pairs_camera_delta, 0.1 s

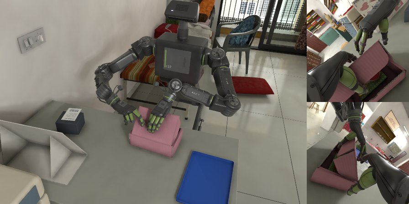R -99 109 1303, 31 89 33, 80 -5 -60, 96, tips 15 -10 124, 24 104 125, 6 103 126, -10 41 66, -22 39 59. L 10 114 1303, -15 86 49, 56 -34 75, 96, tips 15 9 123, 20 -99 126, 4 -106 125, -13 -107 122, -28 -104 102. Base. Camera 1703, 3 -84 -55

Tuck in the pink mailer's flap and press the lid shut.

R: position x=+2 y=+2 z=+9 rotation rx=+0.1 ry=+0.2 rz=+0.2 grip=-1 thumb thumb_x=+0 thumb_y=+0 thumb_z=+0 index index_x=+0 index_y=+0 index_z=+1 middle middle_x=+0 middle_y=-1 middle_z=+0 ring ring_x=+0 ring_y=+0 ring_z=+0 little little_x=+0 little_y=+0 little_z=+0 | L: position x=+2 y=-4 z=+3 rotation rx=-3.2 ry=-0.9 rz=+1.9 grip=-15 thumb thumb_x=-1 thumb_y=-2 thumb_z=+1 index index_x=+0 index_y=+7 index_z=+2 middle middle_x=+0 middle_y=+0 middle_z=+0 ring ring_x=+0 ring_y=+1 ring_z=+0 little little_x=+0 little_y=+0 little_z=+0 | base forward=+0 left=+0 turn_left=+0.0
